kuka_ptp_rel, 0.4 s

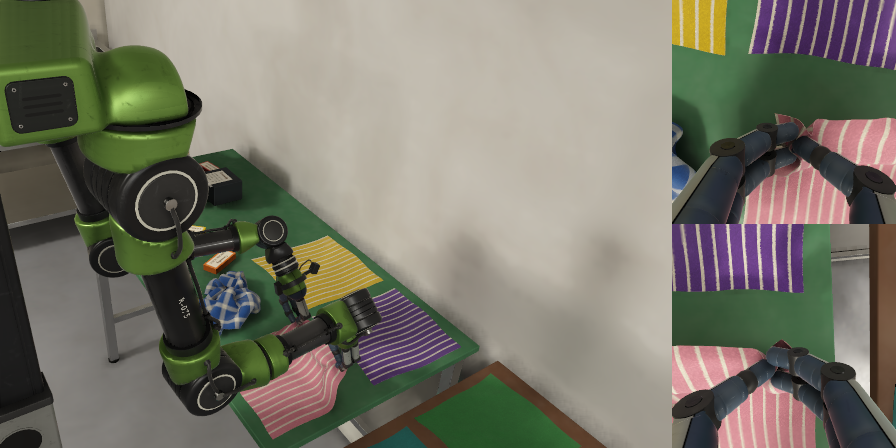R joints -3 4 88 40 -81 86, 534 -130 84, 19 0 -98, 1 -100 0, 0, tips 0 -16 143, 12 -6 143, -12 -5 142. L joints -12 5 87 38 -75 94, 530 62 84, 19 0 -98, 1 -100 0, 0, tips 0 16 143, 12 4 144, -12 5 143. Torso joints 809. Base. Camera -150 -887 1071, 54 66 -52, 80 -59 9

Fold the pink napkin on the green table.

R: PTP_REL {A1 -0.71, A2 -9.23, A3 11.99, A4 -0.19, A5 2.50, A6 -1.26}
L: PTP_REL {A1 -2.61, A2 -8.73, A3 11.60, A4 -1.92, A5 3.35, A6 0.71}
L: GRIP(0.2)
